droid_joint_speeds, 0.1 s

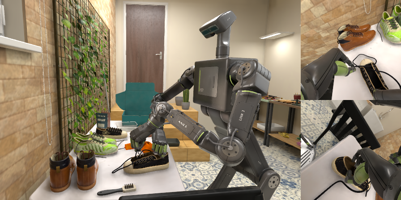R joints 40 41 -77 116 50 -48 -21, 335 -33 55, 18 1 -98, 3 100 1, 17, tips 17 24 106, 17 69 107, 7 43 74, -10 40 66, -22 39 59. L joints 28 18 -47 112 12 -84 59, 460 21 131, 0 -24 -97, -100 -2 1, 0, tips 16 -38 126, 16 -53 126, 6 -45 65, -10 -42 58, -22 -41 53. Torso joints 453. Base. Camera 643 811 467, -29 -95 -13, -96 29 2

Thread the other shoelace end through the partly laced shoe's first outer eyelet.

[0.00, 0.01, 0.00, 0.00, 0.01, 0.01, 0.00, 0.82, -0.009, 0.006, 0.007, 0.000, 0.000, 0.000, 0.000, 0.000, 0.000, 0.000, 0.000, 0.000, 0.000, 0.000, 0.000, 0.09, 0.26, 0.34, 0.34, 0.32, -0.30, -0.08, 1.00, 0.000, 0.000, 0.000, 0.000, -0.010, 0.010, 0.000, 0.000, 0.000, 0.000, 0.000, 0.000, 0.000, 0.000, 0.000, 0.000, 0.000, 0.000, 0.00]
